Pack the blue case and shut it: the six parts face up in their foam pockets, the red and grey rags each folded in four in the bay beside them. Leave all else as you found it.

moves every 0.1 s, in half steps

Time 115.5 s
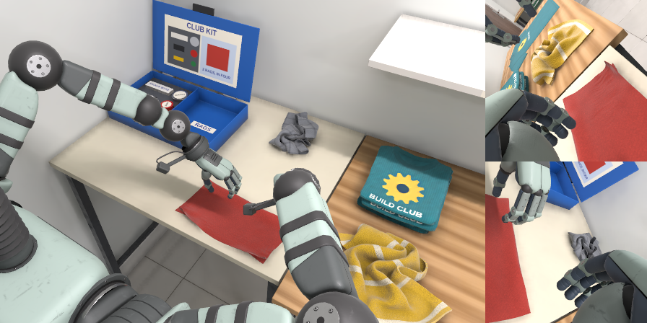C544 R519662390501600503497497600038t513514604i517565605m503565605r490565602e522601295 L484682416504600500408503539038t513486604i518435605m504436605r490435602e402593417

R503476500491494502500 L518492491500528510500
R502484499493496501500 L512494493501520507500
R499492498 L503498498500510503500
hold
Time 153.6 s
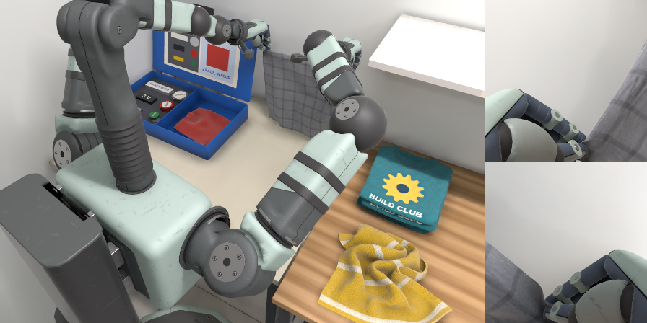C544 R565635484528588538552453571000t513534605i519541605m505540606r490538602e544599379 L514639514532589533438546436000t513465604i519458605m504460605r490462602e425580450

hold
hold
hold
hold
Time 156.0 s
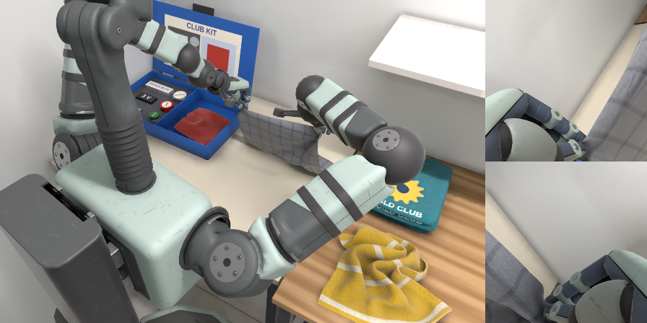C544 R547666453507599513547485587000t513534605i519541605m505540606r490538602e555602364 L496670482510599511431514429000t513465604i519458605m504460605r490462602e423577446

R473574453491500505500 L470576452492500509500
R476562460492500503500 L476562460492500506500
R483542472494498502500 L483542472495500504500
R490522485 L490522485
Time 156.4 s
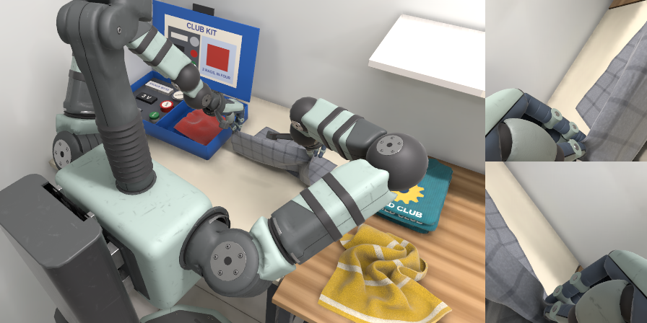C544 R543678446504600508547491588000t513534605i519541605m505540606r490538602e557606364 L491681475506600506430509429000t513465604i519458605m504460605r490462602e429579448

R495506494498500501500
hold
hold
hold
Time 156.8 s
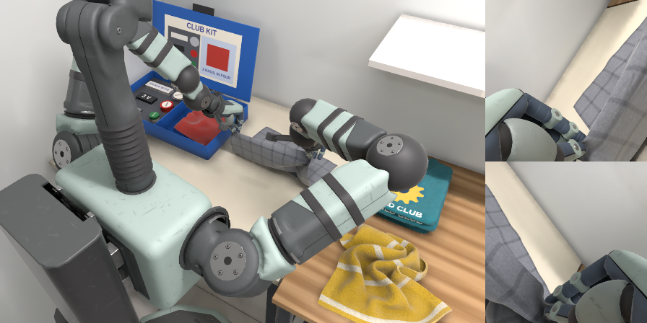C544 R542678445504600508547491588000t513534605i519541605m505540606r490538602e558606364 L491682475506600506430508429000t513465604i519458605m504460605r490462602e429580449

hold
L500498500
hold
hold
hold
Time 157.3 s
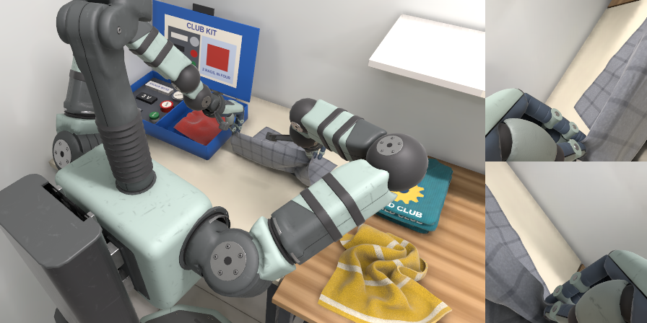C544 R542678445504600508547491588000t513534605i519541605m505540606r490538602e558606364 L492682475506600506430509429000t513465604i519458605m504460605r490462602e429580449

R513506510499502498500 L514504514500502500500
R529514523497506500500e504520518 L532510534498506501500
R542526538498510501500 L549520553500510503500
R549534543498512501500 L557526562500512503500
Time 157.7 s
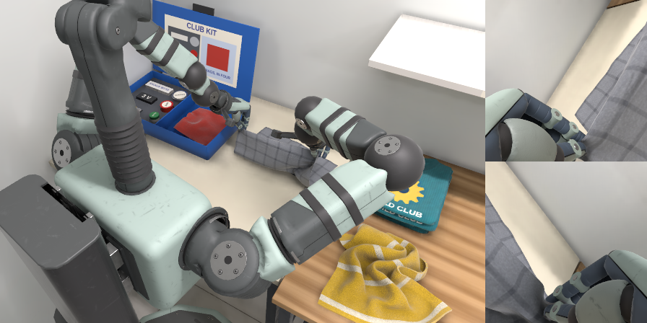C544 R547681450504600507551492586000t513534605i519541605m505540606r490538602e558609367 L498684481505600505428507431000t513465604i519458605m504460605r490462602e432584453

R544538537498510501500 L553530558498510501500
R535538528498510501500 L545532548500510500500
R527540522498510501500 L536534540500510500500
R522544518500508500500 L532538534500508500500
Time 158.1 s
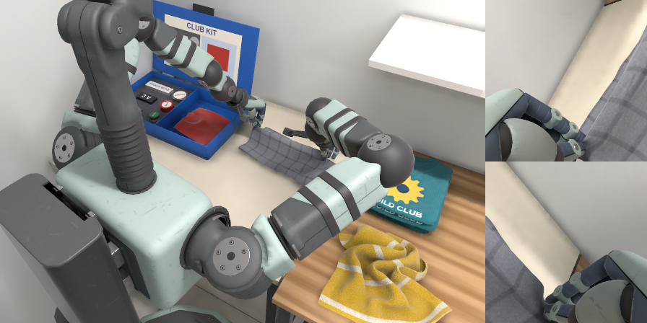C544 R556689457503600505557494582000t513534605i519541605m505540606r490538602e557615374 L508691492505600504423506437000t513464604i519458605m504460605r490462602e439593460

R521546517500508500500 L528542532500508500500
R520546515500508500500 L527544527501508502500
R517540512498508501500 L523540526501506502500
R515532509 L519532521500506500500
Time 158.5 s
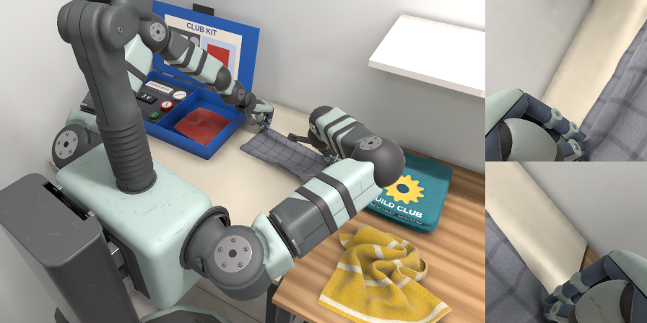C544 R560699461503600504561495579000t513534605i519541605m505540606r490538602e556620379 L514700498504600503419505441000t513464604i519458605m504460605r490462602e445602464

R508518504 L509518511
hold
hold
R499496496500502500500
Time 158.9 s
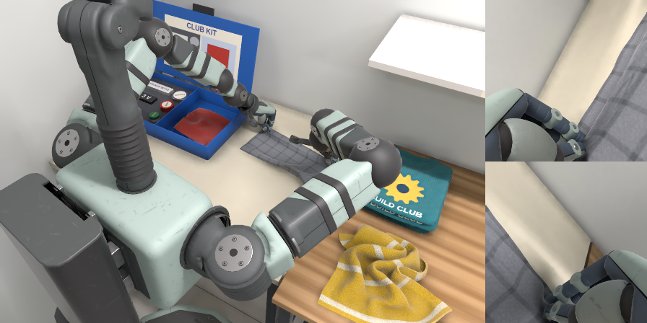C544 R561701462503600504562495578000t514534605i519541605m505540606r490538602e556622380 L515702499504600503418505442000t513464604i519458605m504460605r490462602e446605465

hold
R499498498
L498498501
R499498498 L501498504
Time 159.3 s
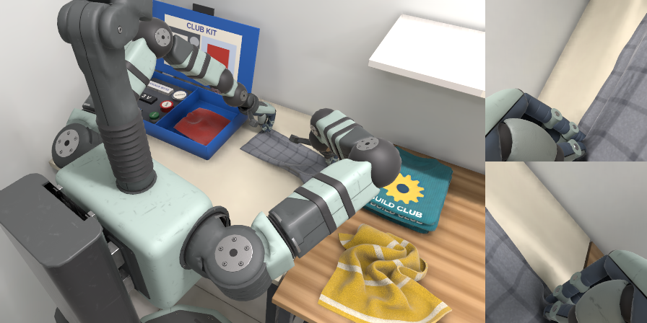C544 R561701462503600504563495578000t514534605i519541605m505540606r490538602e556622380 L516702500504600503418505442000t513464604i519458605m504460605r490462602e446605465

R500498500 L503498508
R501498502 L505498509
R502498503 L505498509
hold
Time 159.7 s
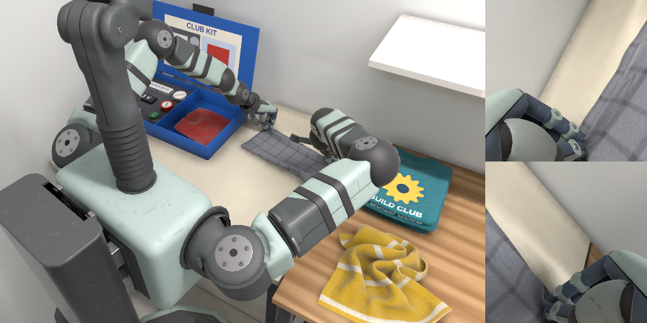C544 R561701463503600504563495578000t514534605i519541605m505540606r490538602e556622381 L517702502504600503418505442000t513464604i519458605m504460605r490462602e447607465

hold
hold
hold
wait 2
Rt503528485r500501500 L497496500m501509495r500499500
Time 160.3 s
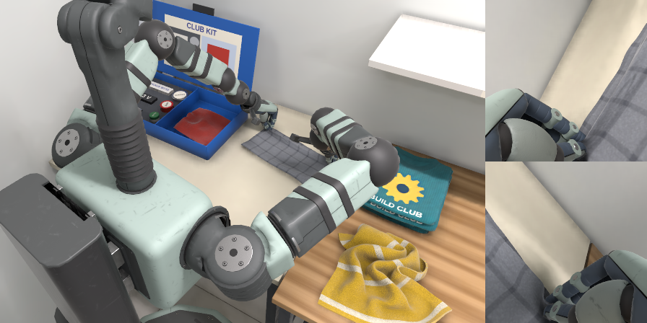C544 R561701463503600504563495578000t514534605i519541605m505540606r490538602e555622381 L517702502504600503418505442000t513464604i519458605m504460605r490462602e447607465

R499496496t501518491i498493496m499498496r499507501 Lt502484492i498507496m500501498r499493501
R499494496t500497498i500510500m498511500r499515501 L497494500t501505499i499490500m500487500r498479503
Rt499481500i500521501m499520500r500524500e501506502 Lt500521501i499483501m500480501r499477500
R499494498t499477501i499518500m499523501r500519499 L499494498t500524501i499481499m501478500r501481499
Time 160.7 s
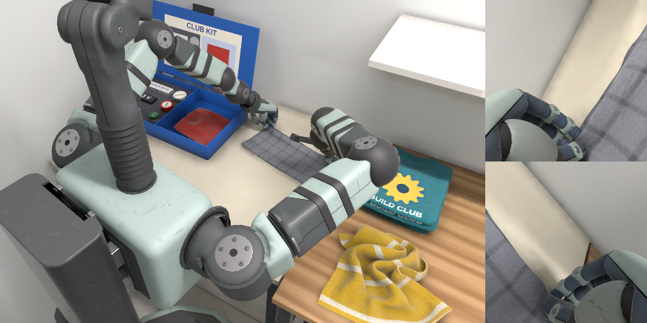C544 R562701463503600504563495578007t513531604i519551606m504550606r489552603e556622380 L517702502504600503418505442008t513469604i518449606m503450605r488445604e447606465

Ri499515500m500514499r501511499 L499494496m501485500r502491498
R496494498t500492500i499507499m500507499r500505499 L499494496t500507500i500493500r501495499
R498492497t500498500i500503500r500503500 L498492497m500498500
R499484498 L499474498
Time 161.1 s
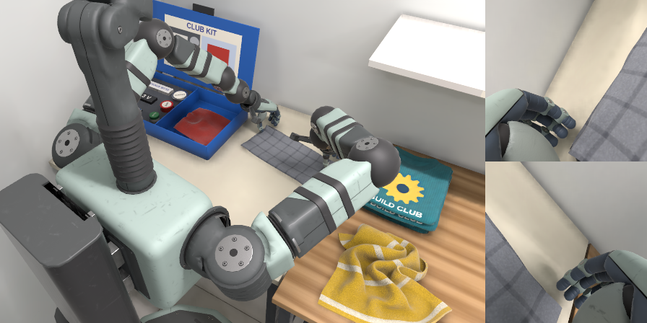C544 R561700463503600504563495578039t513513605i518565605m503564605r489564602e556622380 L517701502504600503418505442039t513486604i518435606m504435605r489435602e447606465

R499472498 L500454497
R498462497 L503446490500506500500
R499456493 L502452483501512502500
R499456486499496498500 L504466479501522502500
